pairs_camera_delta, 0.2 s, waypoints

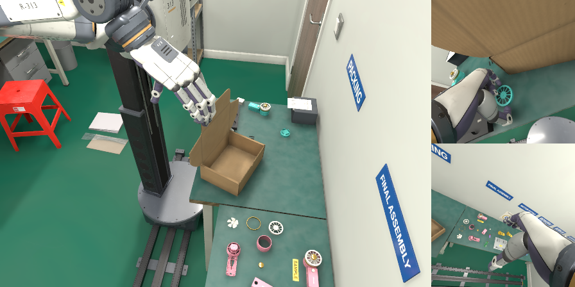R -65 -75 557, -1 68 73, 93 27 -24, 96, tips 15 -12 123, 21 106 124, 4 106 125, -13 107 122, -28 104 102. L 20 -34 1345, -1 69 73, -99 -9 7, 36, tips 15 -12 112, 15 -82 113, 6 -44 74, -10 -40 66, -21 -39 59. Base. Camera 965, 1 -68 -73

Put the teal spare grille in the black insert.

R: position x=+0 y=+0 z=+0 | L: position x=+0 y=+2 z=+2 grip=-7 thumb thumb_x=+0 thumb_y=-4 thumb_z=-6 index index_x=+1 index_y=+5 index_z=-6 middle middle_x=+0 middle_y=+1 middle_z=+0 little little_x=+0 little_y=+0 little_z=+0 | base forward=+0 left=+0 turn_left=+0.0
